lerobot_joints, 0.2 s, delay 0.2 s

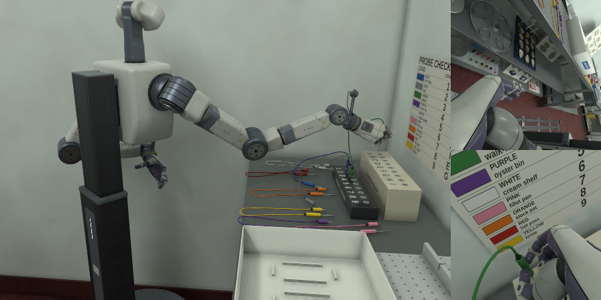R joints 50 13 34 65 -21 -49 69, 746 -597 182, 83 3 -55, 3 -100 -1, 2, tips 17 34 107, 18 57 109, 7 45 62, -10 44 56, -22 42 50. L joints -35 16 -11 125 79 -93 18, 98 27 14, -83 -56 -4, -51 73 46, 96, tips 15 12 123, 21 -106 124, 4 -106 125, -13 -107 122, -28 -104 102. Torso joints 769. Base. Camera -656 -1246 591, 64 70 -31, 74 -67 1
{"right_j1.pos": 50.4, "right_j2.pos": 12.9, "right_j3.pos": 33.9, "right_j4.pos": 64.7, "right_j5.pos": -20.6, "right_j6.pos": -49.0, "right_j7.pos": 69.4, "right_grip.pos": 2, "right_thumb_x.pos": 16.7, "right_thumb_y.pos": 34.1, "right_thumb_z.pos": 106.7, "right_index_x.pos": 18.3, "right_index_y.pos": 57.2, "right_index_z.pos": 108.7, "right_middle_x.pos": 6.7, "right_middle_y.pos": 45.2, "right_middle_z.pos": 61.6, "right_ring_x.pos": -9.9, "right_ring_y.pos": 43.5, "right_ring_z.pos": 55.5, "right_little_x.pos": -22.2, "right_little_y.pos": 41.8, "right_little_z.pos": 50.5, "left_j1.pos": -34.6, "left_j2.pos": 16.2, "left_j3.pos": -11.5, "left_j4.pos": 125.0, "left_j5.pos": 78.7, "left_j6.pos": -92.7, "left_j7.pos": 17.8, "left_grip.pos": 100, "left_thumb_x.pos": 15.0, "left_thumb_y.pos": 12.0, "left_thumb_z.pos": 123.1, "left_index_x.pos": 21.1, "left_index_y.pos": -105.6, "left_index_z.pos": 124.2, "left_middle_x.pos": 4.0, "left_middle_y.pos": -106.2, "left_middle_z.pos": 125.3, "left_ring_x.pos": -12.6, "left_ring_y.pos": -106.9, "left_ring_z.pos": 121.5, "left_little_x.pos": -28.2, "left_little_y.pos": -104.4, "left_little_z.pos": 102.2, "t1.pos": 769.1, "forward.pos": 0.0, "left.pos": 0.0, "turn_left.pos": 0.0}

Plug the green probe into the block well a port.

{"right_j1.pos": 50.2, "right_j2.pos": 12.6, "right_j3.pos": 34.3, "right_j4.pos": 61.6, "right_j5.pos": -20.7, "right_j6.pos": -43.4, "right_j7.pos": 71.7, "right_grip.pos": 0, "right_thumb_x.pos": 18.5, "right_thumb_y.pos": 45.0, "right_thumb_z.pos": 101.1, "right_index_x.pos": 20.3, "right_index_y.pos": 47.0, "right_index_z.pos": 102.6, "right_middle_x.pos": 6.6, "right_middle_y.pos": 45.0, "right_middle_z.pos": 61.7, "right_ring_x.pos": -10.4, "right_ring_y.pos": 43.2, "right_ring_z.pos": 55.1, "right_little_x.pos": -21.6, "right_little_y.pos": 41.4, "right_little_z.pos": 50.7, "left_j1.pos": -34.6, "left_j2.pos": 16.2, "left_j3.pos": -11.5, "left_j4.pos": 125.0, "left_j5.pos": 78.7, "left_j6.pos": -92.8, "left_j7.pos": 17.9, "left_grip.pos": 100, "left_thumb_x.pos": 15.0, "left_thumb_y.pos": 12.0, "left_thumb_z.pos": 123.1, "left_index_x.pos": 21.1, "left_index_y.pos": -105.6, "left_index_z.pos": 124.2, "left_middle_x.pos": 4.0, "left_middle_y.pos": -106.2, "left_middle_z.pos": 125.3, "left_ring_x.pos": -12.6, "left_ring_y.pos": -106.9, "left_ring_z.pos": 121.5, "left_little_x.pos": -28.2, "left_little_y.pos": -104.3, "left_little_z.pos": 102.2, "t1.pos": 769.0, "forward.pos": -0.2, "left.pos": -0.2, "turn_left.pos": 0.0}
